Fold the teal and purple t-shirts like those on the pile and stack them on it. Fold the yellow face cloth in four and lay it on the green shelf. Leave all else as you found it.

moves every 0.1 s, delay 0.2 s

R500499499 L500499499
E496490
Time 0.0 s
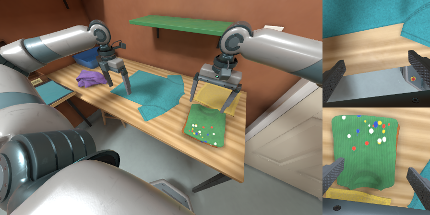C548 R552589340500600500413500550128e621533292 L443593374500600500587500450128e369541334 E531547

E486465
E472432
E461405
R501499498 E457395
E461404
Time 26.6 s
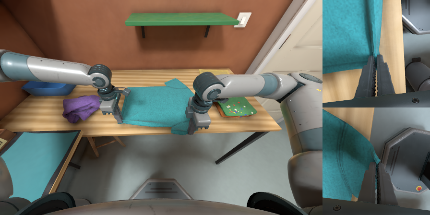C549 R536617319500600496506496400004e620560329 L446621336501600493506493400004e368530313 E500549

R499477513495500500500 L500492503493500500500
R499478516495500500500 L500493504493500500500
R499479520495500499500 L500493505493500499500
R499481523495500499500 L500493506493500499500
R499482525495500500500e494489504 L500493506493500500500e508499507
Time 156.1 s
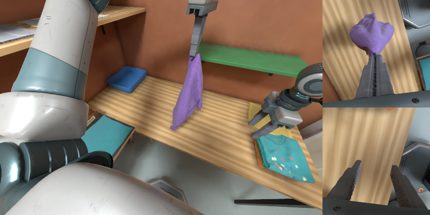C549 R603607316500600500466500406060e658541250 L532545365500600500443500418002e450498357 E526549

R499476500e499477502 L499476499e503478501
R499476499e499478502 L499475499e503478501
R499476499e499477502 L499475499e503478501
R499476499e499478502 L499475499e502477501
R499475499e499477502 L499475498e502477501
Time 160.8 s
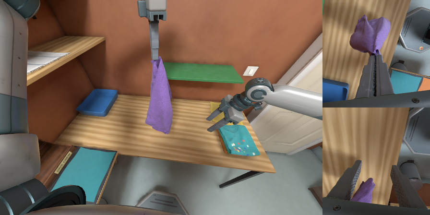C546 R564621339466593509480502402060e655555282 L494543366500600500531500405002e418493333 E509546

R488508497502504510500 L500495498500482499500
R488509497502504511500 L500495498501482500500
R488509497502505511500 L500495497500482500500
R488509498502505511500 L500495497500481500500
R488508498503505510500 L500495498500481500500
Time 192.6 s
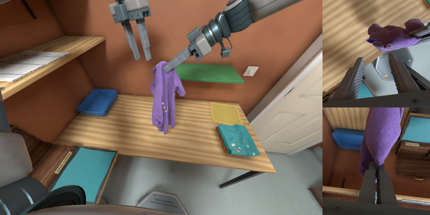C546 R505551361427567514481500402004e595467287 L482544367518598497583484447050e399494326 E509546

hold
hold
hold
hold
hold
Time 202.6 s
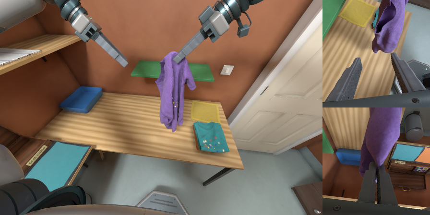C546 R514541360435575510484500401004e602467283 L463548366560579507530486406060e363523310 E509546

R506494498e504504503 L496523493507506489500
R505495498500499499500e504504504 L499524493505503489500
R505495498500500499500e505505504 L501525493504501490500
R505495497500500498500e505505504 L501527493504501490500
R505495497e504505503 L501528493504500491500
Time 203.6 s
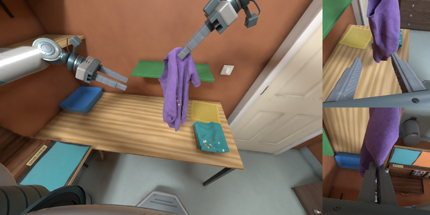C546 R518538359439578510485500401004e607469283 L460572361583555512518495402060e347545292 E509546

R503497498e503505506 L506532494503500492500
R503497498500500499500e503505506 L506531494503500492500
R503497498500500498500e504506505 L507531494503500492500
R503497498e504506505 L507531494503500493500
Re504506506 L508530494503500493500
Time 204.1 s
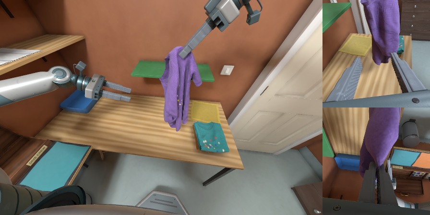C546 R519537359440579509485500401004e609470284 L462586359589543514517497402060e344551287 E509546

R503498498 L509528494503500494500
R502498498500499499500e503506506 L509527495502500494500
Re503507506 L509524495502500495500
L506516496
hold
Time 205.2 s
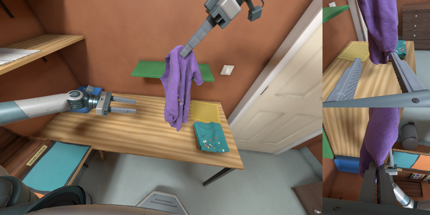C546 R520536359442581508486500401004e611473286 L466602357594531516517500401060e345559288 E509546

hold
R504499498
hold
hold
hold
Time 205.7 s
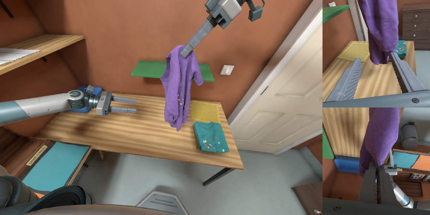C546 R520536359442581508485500401004e611473285 L467602357594531516517500401060e345560288 E509546

hold
hold
hold
hold
hold
hold
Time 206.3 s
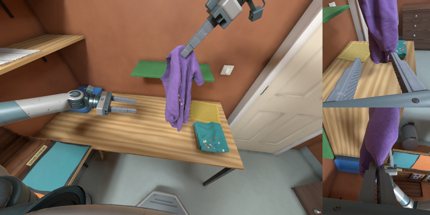C546 R520536359442581508485500401004e612473285 L467602357594531516517500401060e345560288 E509546

hold
hold
hold
hold
L505494502500503500490
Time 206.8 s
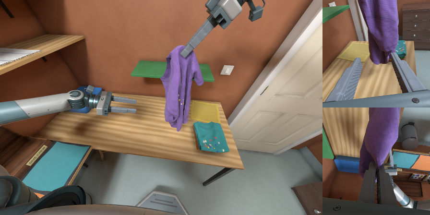C546 R520536359442581508485500401004e612473285 L467602357594531516517500401060e345560288 E509546

L509489506500505501500
L514484510500507502500
R501499499 L516483511500508503500
L518482511500509504500
L520482511501510504500
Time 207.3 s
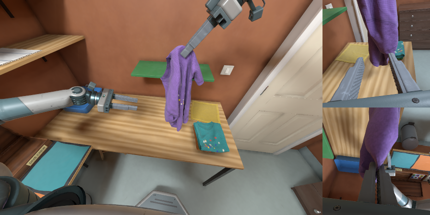C546 R520536359442581508485500401004e612473285 L469600359594532512512500401050e347559292 E509546

L522483510501510504500
L524485510500511504500e524493537
L525489509500511504500e527493538
L527492507500511504500e528493537
L527495506501510504500e528496534
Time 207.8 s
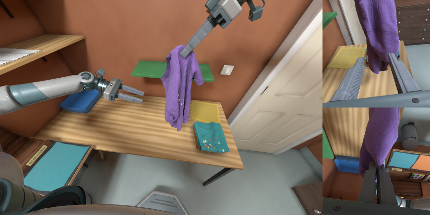C546 R520536359442581508485500401004e611473285 L477593365593537498497501400050e355557306 E509546

L528496504501509503500e528495532
L528497503501508503500e529498530
Re500502503 L529498502501507503500e528502528
L528499501501507503500e528506526
L527500500501506503500e526506523
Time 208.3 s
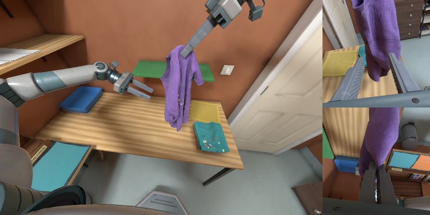C546 R520536359442581508485500401004e611473285 L488591368589542484482501402050e366555320 E509546

L526498499501506503500
L523498499501505502500
L515499498
hold
L502499498500500500500
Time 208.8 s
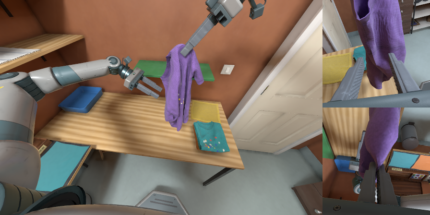C546 R520535359442581508485500401004e611473285 L500590368585546475472501404050e377555330 E509546

hold
hold
hold
hold
hold
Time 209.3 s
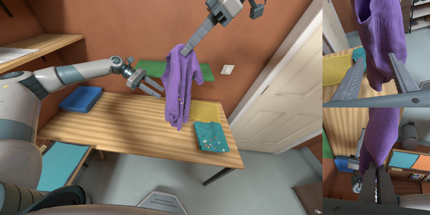C546 R520535359442581508485500401004e611473285 L502590368585546475471501404050e378555331 E509546

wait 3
L503501498500500500494
L507502497
L511504496
L513505496500500501500
L514506496
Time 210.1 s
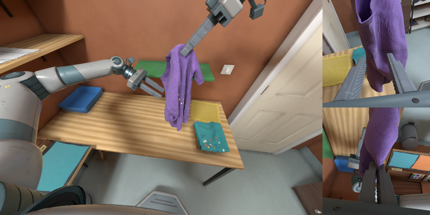C546 R520535359442581508485500401004e611473285 L503590368585546475471500404044e379555332 E509546

L515506495
L515506495
L514506495500499500500e511501507
L512506496
L511505496
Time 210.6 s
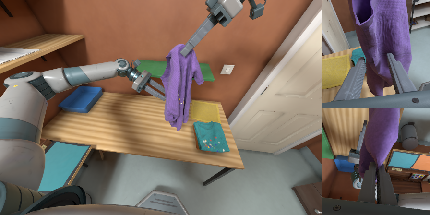C546 R520535359442581508485500401004e611473285 L509593367585547475471500404044e382557334 E509546

hold
hold
L501499499
hold
hold
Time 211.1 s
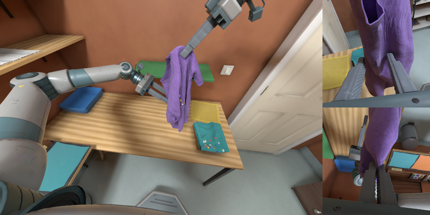C546 R520536359442581508486500401004e611473285 L512596366585547475472500404044e384558335 E509546

hold
hold
hold
hold
hold
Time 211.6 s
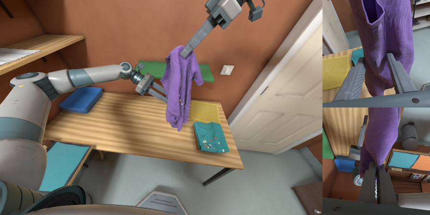C546 R520536359442581508486500401004e611473285 L512596366585547475472500404044e384558335 E509546

hold
hold
hold
hold
hold
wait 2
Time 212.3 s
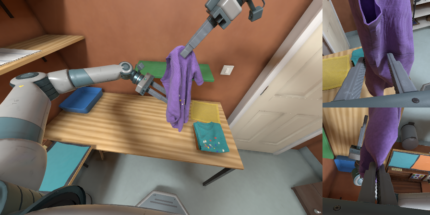C546 R520536359442581508486500401004e611473285 L512596366585547475472500404044e384558335 E509546

L500499498500500500480
hold
hold
L501499499
L501499499500500500490
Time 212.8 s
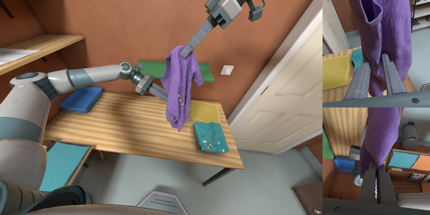C546 R520536359442581508486500401004e611473285 L512596366585547475472500404024e384558335 E509546

L501499499500500500490
L500499499500500500493
L500499498500500500493
L500499498500500500495
hold
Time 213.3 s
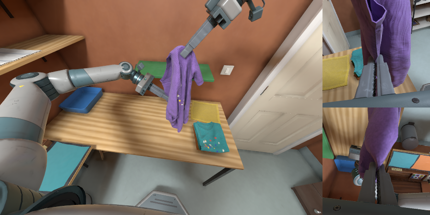C546 R520536359442581508485500401004e611473285 L512596366585547475472500404004e384558335 E509546

hold
L501499499
hold
hold
hold
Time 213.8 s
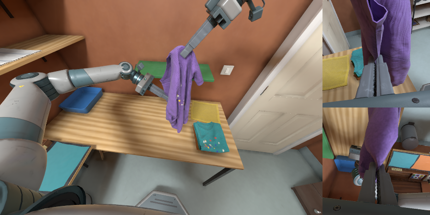C546 R520536359442581508486500401004e611473285 L512596366585547475472500404002e384558335 E509546

hold
hold
L500499498
hold
hold
L500499498
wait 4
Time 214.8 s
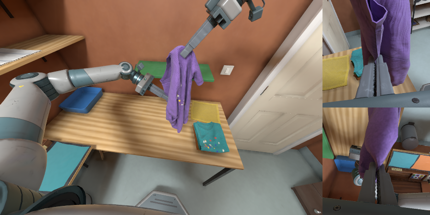C546 R520536359442581508485500401004e611473285 L512596366585547475472500404002e384558335 E509546

R504499498e503505503 L496496499501500502500
R507499497500500499500e507507503 L491493499501499503500
R511499496e510509503 L488489499502499504500
R512500496500500499500e510509502 L486487498502499505500
R513500495500500499500e509507501 L485486498502499506500
R514501496500500498500e507505499 L484485498501499506500
R514501496 L483484499501499506500
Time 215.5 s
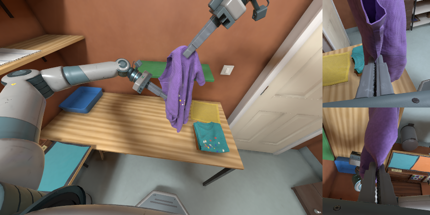C546 R523536358442581508485500401004e614475285 L508593366583551477473500404002e382554334 E509546

R514502496500500498500 L483483499502499506500
R515503496500500498500 L483482499502498507500
R516503496500500498500 L483481498502498508500e493476493
R516505495499500497500e509507501 L482480498502498509500e495474494
R516506495e512511503 L482478498503498509500e496474494
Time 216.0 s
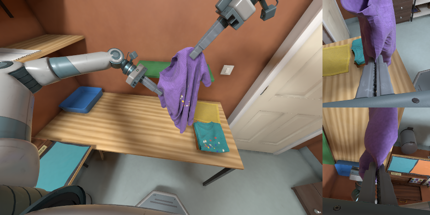C546 R529537357445583508485500401004e618476283 L501587366578559480475500403002e378546331 E509546

R516508496499500497500e512512503 L483478498502498509500e497475494
R517509497500500497500 L483478498502497509500
R515510496500500497500 L484478498502497509500
R514511496500500497500 L485477498502497510500
R512511496500500497500 L486477497502498510500
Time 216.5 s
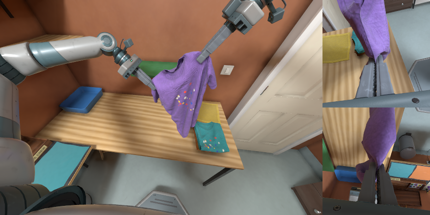C546 R536541356448585508485500401004e622479282 L493578366571569484478500402002e375534327 E509546

R511512496499500497500 L488476497502498510500
R510512497499500497500 L490477497502498510500
R508512498499500496500 L491477498502498511500
R507512498500500496500 L492478497502499511500e512473500
R506513497500500496500e501506506 L493478497502499511500
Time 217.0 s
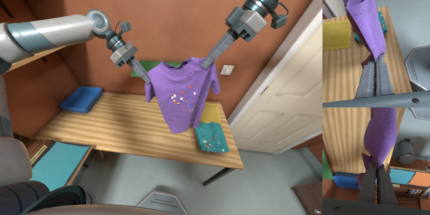C546 R541546355452587507485500401004e624481281 L487568365560579489482500402002e376524325 E509546

R505513497500500497500e504509507 L493479497502499510500
R505513497499500497500e504511509 L494480497502498509500
R504511498499500497500 L496481497502498508500
R502510498 L496484497502499508500
R501507498500500498500 L497488497
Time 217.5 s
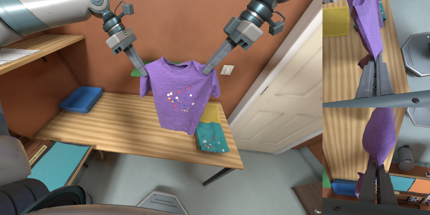C546 R544552355456590507485500401004e625483283 L483559365547588492484500401002e380513325 E509546

hold
hold
hold
R500499499
hold
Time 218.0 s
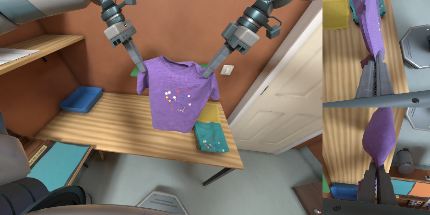C546 R544555355458591506485500401004e625483284 L482555364541591494485500401002e383509324 E509546

hold
hold
hold
hold
hold
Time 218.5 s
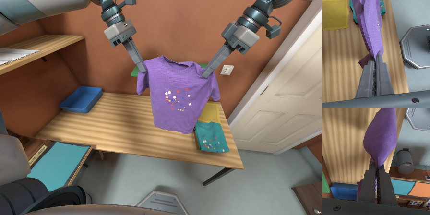C546 R544555355458591506485500401004e625483284 L482555364541591494485500401002e383509324 E509546

hold
hold
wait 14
B501500502
B503500511
B506501523
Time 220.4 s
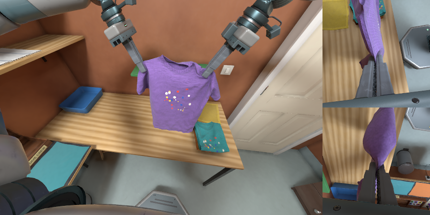C546 R544555355458591506485500401004e625483284 L482555364541591494485500401002e383509324 E509546

L499500500 B509502536
B512503548
B515503558
B517504566
B518504572
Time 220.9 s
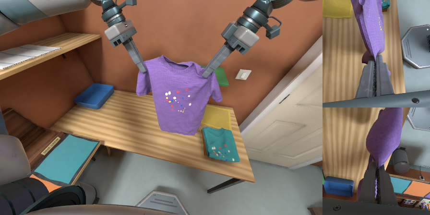C546 R544555355458591507485500401004e626483281 L482555364541591494485500401002e385509326 E509546

B519504576
R499498497 B519504577
B519505575
B518504572
B517504566
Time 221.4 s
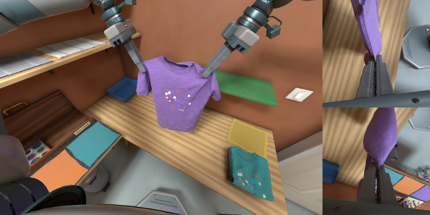C546 R544555355459591506485500401004e625483284 L482555364541591494485500401002e383509324 E509546

B515503559
B512503548
B509502537
B506501525
B503500512
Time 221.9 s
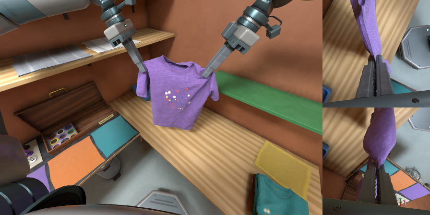C546 R544555355459591506485500401004e626483281 L482555364542591494485500401002e385509324 E509546

hold
hold
hold
hold
hold
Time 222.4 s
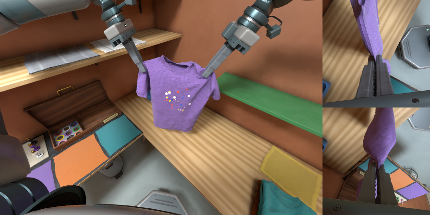C546 R544555355458591506485500401004e625483284 L482555364541591494485500401002e383509324 E509546

hold
hold
hold
hold
hold
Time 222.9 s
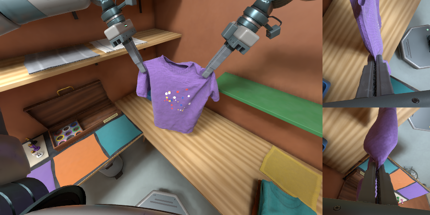C546 R544555355459591506485500401004e625483284 L482555364541591494485500401002e383509324 E509546

hold
hold
hold
hold
hold
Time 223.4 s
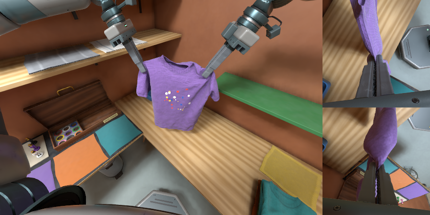C546 R544555355459591506485500401004e625483284 L482555364541591494485500401002e383509324 E509546

hold
hold
hold
hold
hold
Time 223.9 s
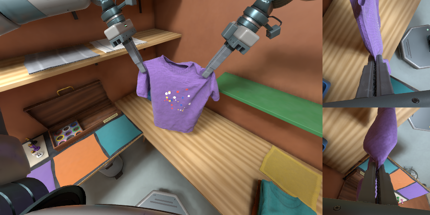C546 R544555355459591506485500401004e625483284 L482555364541591494485500401002e383509324 E509546

hold
hold
hold
hold
hold
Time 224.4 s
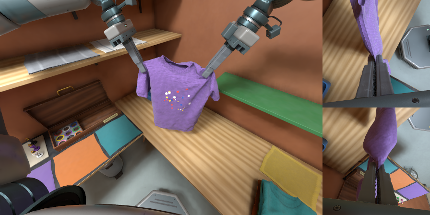C546 R544555355459591506485500401004e625483284 L482555364541591494485500401002e383509324 E509546

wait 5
R501500505500498498500 L500500501500498500500
R501501511500496496500 L499501503500496501500
R501501517500494495500 L498502505500494501500
R501501519500494494500 L498502506500493501500
R501502521500493493500 L498501507500493501500
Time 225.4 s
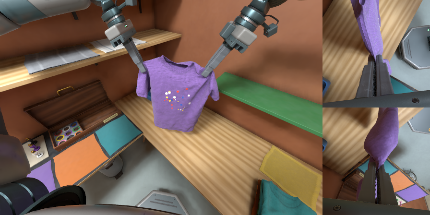C546 R544555358461592505487500401004e623483286 L482555365541591495488500401002e383509324 E509546

R501502521500493493500 L498501507500493501500
R501502522501492493500 L499502506500492501500
R501503523501492492500 L499502506500492501500
R501503525501492492500 L500502506501491501500
R501503525500491491500 L500502507501491501500
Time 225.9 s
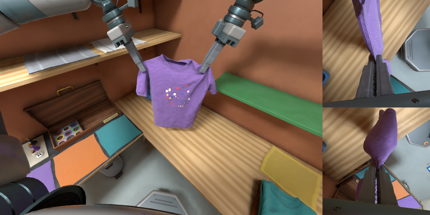C546 R545556367470595501498501400004e615484295 L481556368540592499499500400002e383508324 E509546

R500503526500491491500 L501503506500491501500
R500503526501491491500 L501503506500491501500
R500504527501491491500 L502503505500490502500e507493501
R500504526502490490500 L502503505500490502500
R499504526503490490500 L504502504500489502500
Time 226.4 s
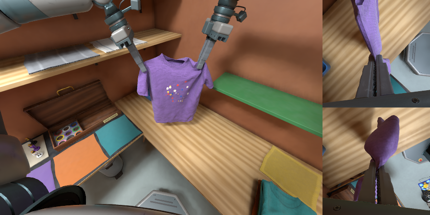C546 R544558379482598498512500401004e602487305 L481558372538592505512500401002e384507324 E509546

R499503527504490489500 L504503504500489502500
R498503527504490489500 L504503504500489502500
R498504527504489489500 L504504504499490502500
R498504527504489490500 L504504504499490502500
R498504527504489490500 L505504504499489502500
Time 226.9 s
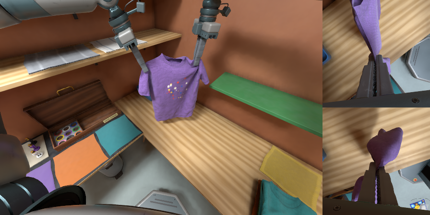C546 R543560392498600500527501404004e587490314 L483560374534594510528500404002e387504324 E509546

R498504525504490490500e467522520 L505503503500489503500
R498504524504490489500e468523518 L506504503500489503500
R498505523504490490500e469522516 L506504503500489502500
R498505522505489491500 L507504502499489502500
R497505521505489492500 L507505502499490502500e514492504
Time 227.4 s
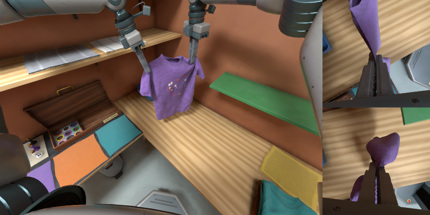C546 R542562404512599506542500409004e573497321 L485562377528595514543500410002e391501325 E509546

R498505519505489493500 L508505501499490502500
R499505518505490493500 L509505500499490501500
R498505517506490493500 L510505499499489501500
R498505516506490493500 L510505499500490501500
R497505515505491494500 L510504498500491501500
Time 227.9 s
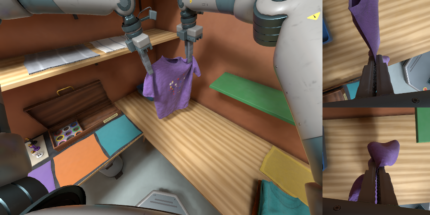C546 R540565413522596515557500418004e563503325 L488565378524596516557500418002e396498326 E509546

R498505514504491495500e491516507 L510504498499491501500
R499505513504492495500e493516507 L510504498499492501500
R499505511504492495500e494514506 L510504498499492501500
R500504509504493495500 L510504497500493501500
R499502505 L507502497
